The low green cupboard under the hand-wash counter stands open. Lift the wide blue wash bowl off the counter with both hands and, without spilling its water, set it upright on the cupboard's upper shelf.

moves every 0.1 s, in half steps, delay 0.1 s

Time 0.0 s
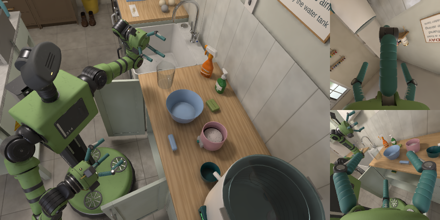C555 R463686331564508577577491437102e397745284 L505655432580507441560488579102e467716488

hold
R500496500 L500496500
R500482500e500482500 L500482500e500482500
R500464500e500464500 L500464500e500464500
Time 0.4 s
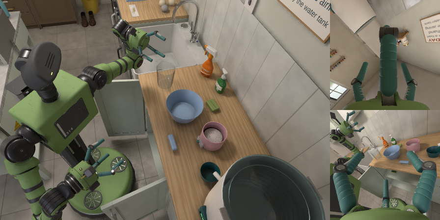C555 R463686331564508577577491437102e397744284 L505654432580507441560488579102e467716488

R500446500e501446497 L500444500e501444502
R498438501e505440496 L498438501e501436504
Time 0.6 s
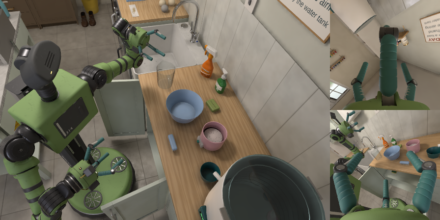C555 R463682331563508577577491437102e397740284 L505651431580507441560488579102e467711488

R500440500e505442496 L498440501e501438502
R500442500e503444497 L500444500e501444502
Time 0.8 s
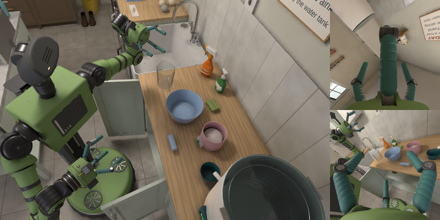C555 R463676332563508577577491437102e398734283 L505645432580507441560488579102e467705489

R502450499e500448500 L502450499e500450500
R500454500e497452503 L502454499e499454498
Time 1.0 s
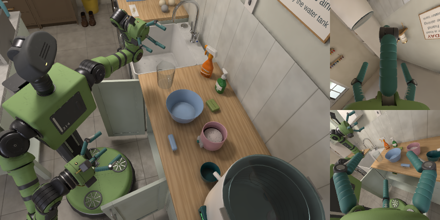C555 R463672331563509577577491437102e398730283 L504640432580507441560488579102e467701489

R500466500e492462507 L500466500e498468494
hold
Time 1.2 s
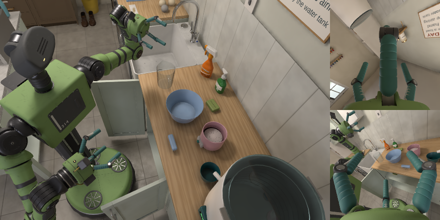C555 R463668331563509577577491437102e397726283 L505636432580507441560488579102e467697489

hold
R500498500 L500498500
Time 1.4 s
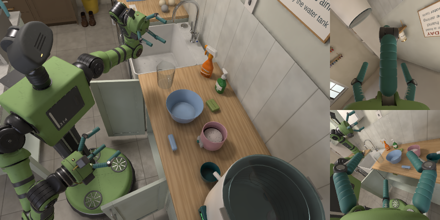C555 R463666332563509577577491437102e397725284 L504635432580507441560488579102e467697488

L502498499
hold
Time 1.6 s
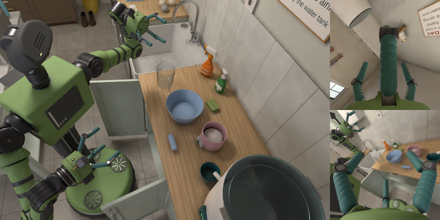C555 R463666332564508577577491437102e397725284 L505635432580507441560488579102e467697488

hold
R499496503504496499500 L501504504500502500500
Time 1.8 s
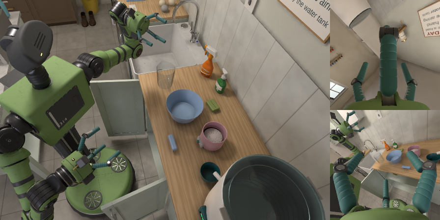C555 R463666331563508577577491437102e397725284 L505635431580507441560488579102e467697488

R500492506509492495500 L503510509500506500500
R502482512518486490500 L509524520499512498500
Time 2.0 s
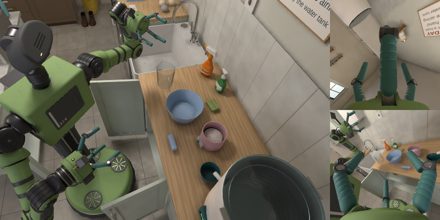C555 R463666332563507578578491438102e397725285 L505635432580507440560488579102e467698488

R506474517528480484500 L514536529501516496500
R504462520542472480500 L520554540499522490500
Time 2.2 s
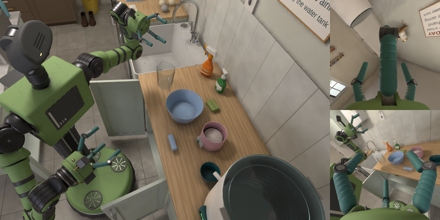C555 R463664333559501580580492441102e399727288 L505637433578507437563488577102e466703486

R504454520551468477500 L521566546499526485500
R504448513562466477500 L522576547497526480500
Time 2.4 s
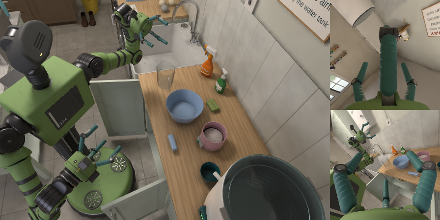C555 R463661334552487585585494447102e402731294 L507642437573504432568486572102e466712481

R506446506567468480497 L521582546498524473497
R510450499573468484500e542534619 L523584543498520469500
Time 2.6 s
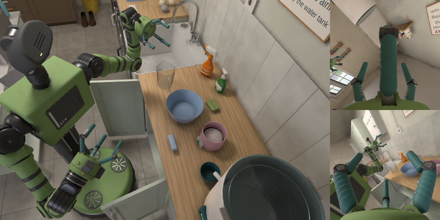C555 R463656336542469585589497455102e406735303 L509648441568499426572482567102e464721474

R513454494573470491493e537528623 L521586539499516465493
R521464493574470501500 L522586535500510462500
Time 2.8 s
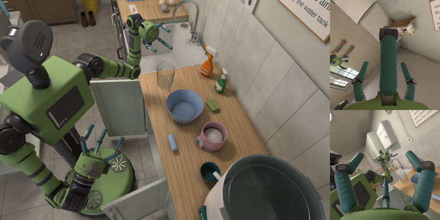C555 R464652336532449580593501464097e409737313 L511656445563492422574476562097e462728467

R528472495571468510496 L525588532502504461496
R536482501568466522500e502514588 L528588529508498460500
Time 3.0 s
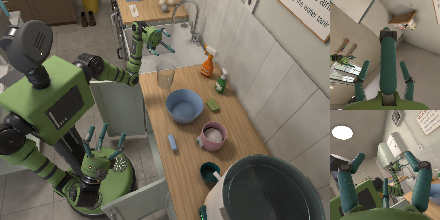C555 R466649335525433570596508473092e411739323 L513663448559485421573468560093e461733460

R543492509563464532495e488514559 L533586523514492460496
R551506521554462541500e471518528 L537582517521490461500
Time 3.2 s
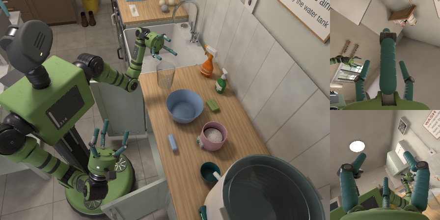C555 R469647335523421557597519487088e411740329 L515671450557479421568458560089e460736455

R557520532547460548496e468518517 L544580511526488464495
R561536545539460553500 L550576504532488468500
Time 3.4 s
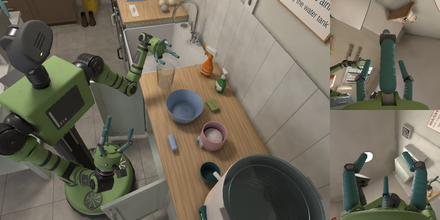C555 R474648337527416547595531502083e408741331 L518678452557477421561447559084e459738451

R561548556533460556496 L554572499537488473496
R560560566528464560500 L558566496543490477500e489498518
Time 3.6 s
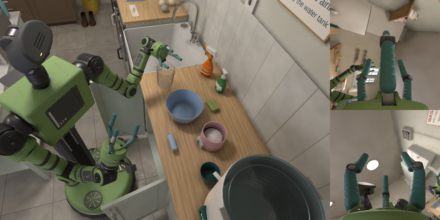C555 R479651341535416541588545518079e405743332 L523685452558479421553436556079e459738450

R557570570523466562496 L557562494546492480496e487494532
R552582573519470563500 L558558491549494484500
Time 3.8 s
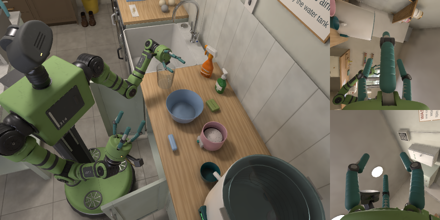C555 R484656347545419538576557531075e402744331 L528690452559485421547426549075e458738452

R547592573514474563496 L558556491550496486496
R543604572513480563500 L558556491551500489500
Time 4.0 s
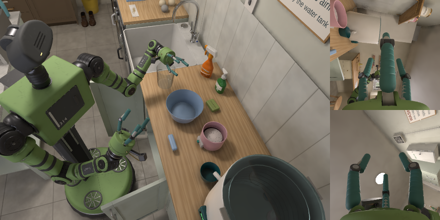C555 R489663353556427539560568541071e399745327 L533695451560493420542418538071e458737455

R538610572510484562500 L557556494552502491500
R532618570506488563500 L556554496553504495500
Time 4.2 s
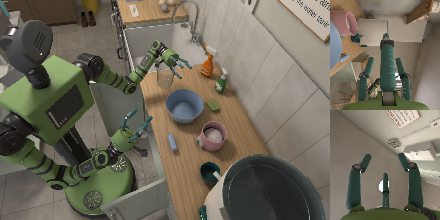C555 R493672359566437540544576547070e397744319 L538700450559503420539412525070e460735458

R526626565504492562500 L552554499554504497500
R519634557499498561500 L549556503553506501500
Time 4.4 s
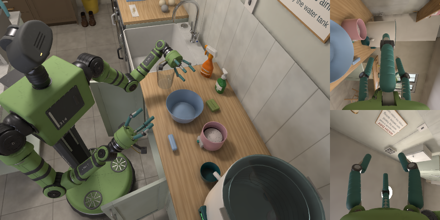C555 R495681366575449542528582550070e398740308 L543705450558515420538408510070e461732462

R514640554495502561497 L546558506553508501497
R507642553489506561500 L542558513552510506500e525458536
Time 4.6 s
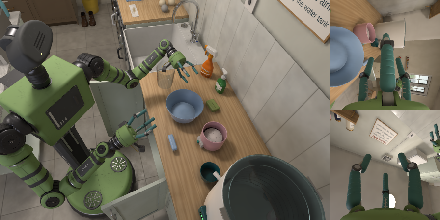C555 R497693371583463542513585551069e400737302 L547710450557528422538408495070e463729465

R502644552483510558500 L540560518553510508500e526456534
R497642547477514556500 L533560525552510510500e528454533
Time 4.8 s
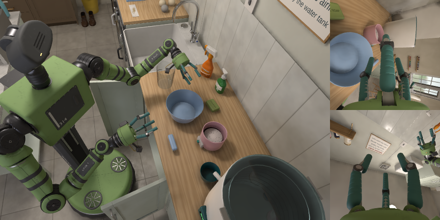C555 R498705375589479541498588548067e403734300 L551715451554540426539410479067e465725468

R494640544471516554500 L528560529551512513500
R489632542465518552500 L522560535549512515500
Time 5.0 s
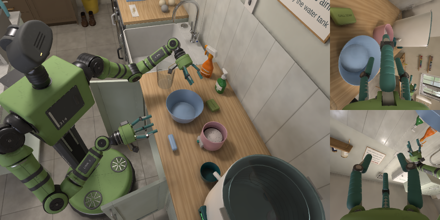C555 R497717379593496538486589543067e406734302 L554720453550553431541416465067e468721471

R488624540458520550500e549498553 L515560539547512520500
R488602540451520544500e556494566 L507558540543512522500
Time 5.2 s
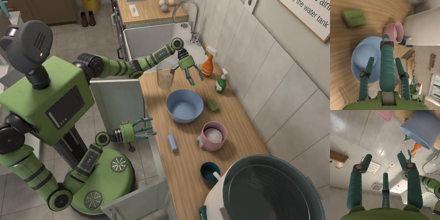C555 R497729383594514532474590535067e410734306 L556725456544565438543424451067e470716474

R489580537447518539500 L501554540539514523500
R489552535449514532500 L495548535533512523500
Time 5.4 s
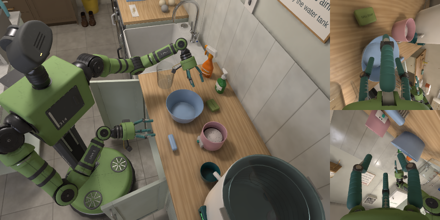C555 R496738386592530523465591523067e415733312 L556730459538575446546434440067e472712475

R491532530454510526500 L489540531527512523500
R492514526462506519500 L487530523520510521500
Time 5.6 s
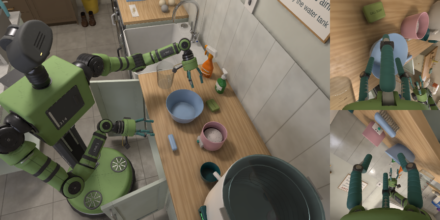C555 R495742389590541514457590511067e419733319 L556734462530582452547443433067e474708476

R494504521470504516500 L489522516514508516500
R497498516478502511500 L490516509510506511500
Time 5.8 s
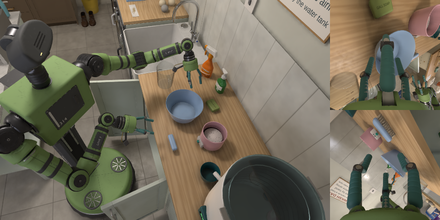C555 R494743391588547507452588502067e422731324 L555737464523587456548450428067e475706476

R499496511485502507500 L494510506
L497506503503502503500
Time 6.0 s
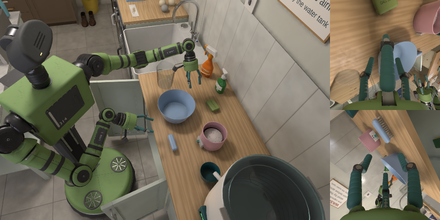C555 R494743393586551504449586496067e424730326 L554738465520589458549454426067e476705476

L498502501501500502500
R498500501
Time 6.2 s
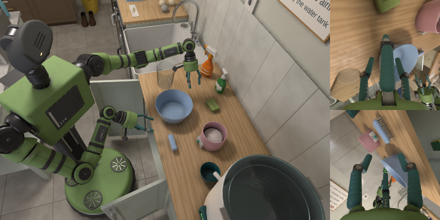C555 R494743393586552502449586495067e424730327 L554739466519589458549455425067e476705476

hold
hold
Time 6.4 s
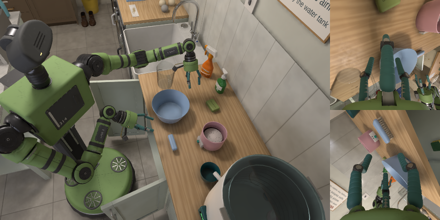C555 R494743393586552502449586495067e424730327 L553739465519589458549455425067e476705476

L495504497
L490508495501502502500
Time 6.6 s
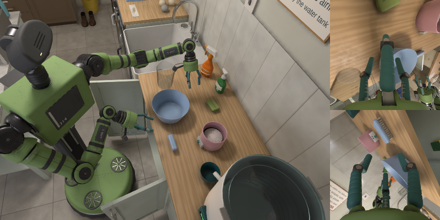C555 R494743393586551502449586495067e424730327 L553739465519589458549455425067e476705476

L480516490499502504500e483508512
L468522485500504506500e476512516
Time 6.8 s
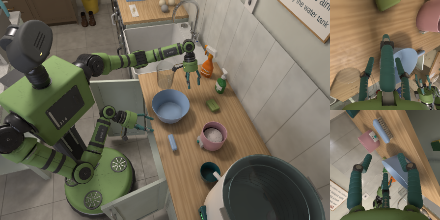C555 R494743393586551502449586495067e424730327 L552740465518589458549455425067e475706477

L455530479499504509500
L448534475499506509500
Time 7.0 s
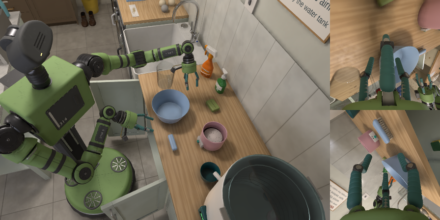C555 R494743393586552502449586495067e424730327 L549742463515590458549457425067e472707478

L447542473499506509500
L452546476499506509500
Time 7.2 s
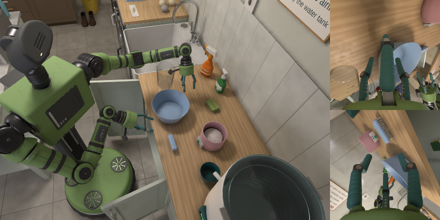C555 R494743393586551502449586495067e424730327 L544746461512590458549458424067e469710479

L461548477499504509500
L472546480499504509500
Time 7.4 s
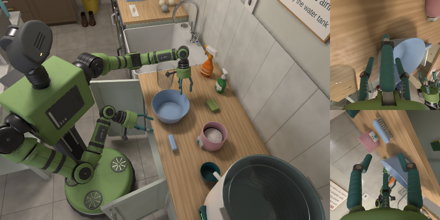C555 R494743393586551502449586495067e424730327 L540750459509590457549459423067e467713479

L482540483
L487534487499502504469
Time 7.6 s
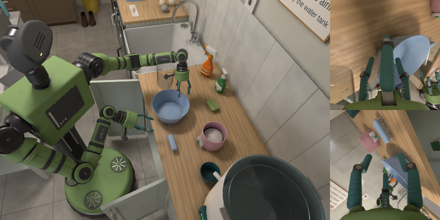C555 R494743393586551502449586495067e424730327 L538753457507590457549459423067e466714479

L491524492e495516491
L494516494
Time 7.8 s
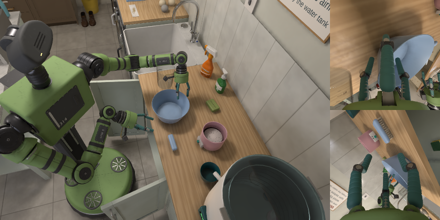C555 R494743393586551502449586495067e424730327 L537756456506590457549460423056e465715479

hold
hold
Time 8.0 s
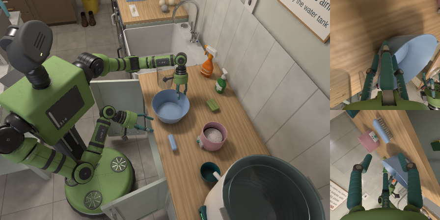C555 R494743393586551502449586495067e424730327 L537757456506590457549460423036e465716478

hold
L500500500500500500464
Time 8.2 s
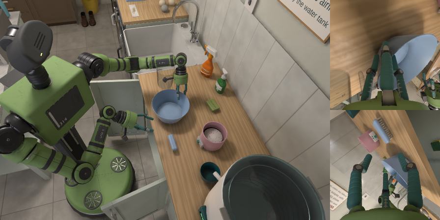C555 R494743393586551502449586495067e424730327 L537757456506590457549460423036e465716478

hold
hold
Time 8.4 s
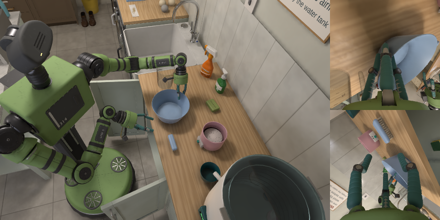C555 R494743393586551502449586495067e424730327 L537757456506590457549460423008e465716478

hold
hold
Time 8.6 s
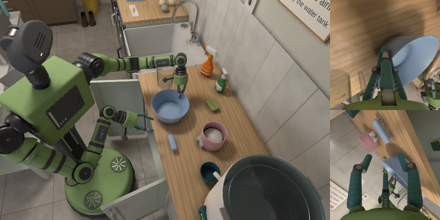C555 R494743393586551502449586495067e424730327 L537757456506590457549460423008e465717478

L500498500
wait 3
L499500496
L495500491
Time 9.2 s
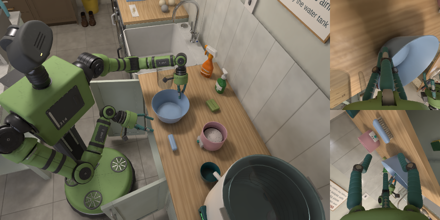C555 R494743393586551502449586495067e424730327 L537757456506590457549460423007e465717478

L489500480498496501500
L482500472498494501500
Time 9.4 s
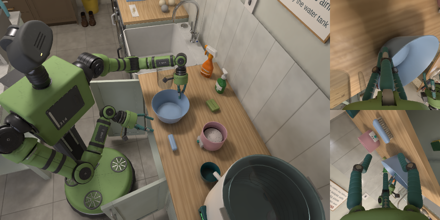C555 R494743393586551502449586495067e424730327 L537757455506590457549460423007e464717478

L477498461498492501500
L475498456500492500500
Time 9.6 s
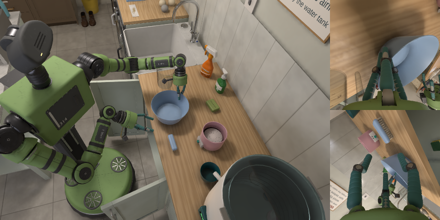C555 R494743393586552502449586495067e424730327 L535757453507590457551460424007e462719478

L474498452500492500500
L474500452498492501500
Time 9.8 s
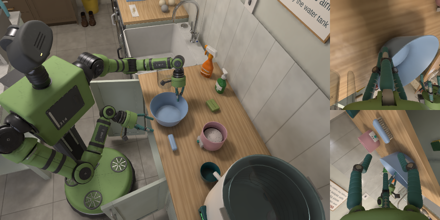C555 R494743393586551502449586495067e424730327 L533757449509590458553460425007e459721478

L477498457498492501500e481524487
L480500465498494501500
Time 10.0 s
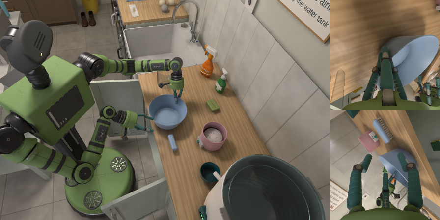C555 R494743393586551502449586495067e424730327 L531757445510590458554460426007e458723477

L487498475498496501500
L491500484
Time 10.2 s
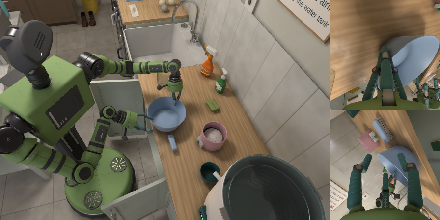C555 R494743393586551502449586495067e424730327 L529757442511590458556460427007e456724476

L495498491
hold
